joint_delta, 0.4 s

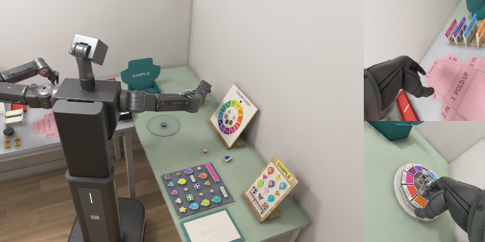R joints 56 64 -68 56 108 -44 -42, 569 -507 25, 0 1 -100, 95 32 0, 23, tips 13 15 104, 12 64 105, 5 37 61, -8 34 55, -18 33 49. L joints 98 92 -95 137 64 -66 50, 416 321 197, 0 0 -100, -100 0 0, 23, tips 12 -14 105, 12 -64 106, 5 -36 62, -9 -34 55, -18 -33 50. Torso joints 728. Base. Camera -1146 -436 1265, 77 0 -64, 4 -100 5

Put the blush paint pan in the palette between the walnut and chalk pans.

R510605506638482480572501t500500500i500499500m500500501r500500500l500500501 L500501500501500500500501t500500500i500500500m500500500l500500500 B500500500
